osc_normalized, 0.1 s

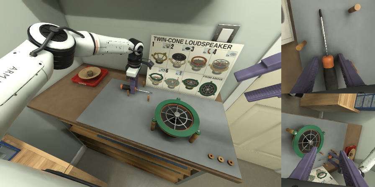R 380 -158 323, 5 70 -71, 4 71 70, 55. L 613 188 26, 0 6 -100, -100 -1 0, 50. Base. Head 15 45. Camera 149 21 477, 68 18 -71, 26 -97 0

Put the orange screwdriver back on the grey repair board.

[0.000, 0.000, 0.000, 0.000, 0.000, 0.000, 0.14, 0.000, 0.000, 0.050, 0.000, 0.000, 0.000, 0.23, 0.000, 0.000, 0.000, 0.000, 0.000]
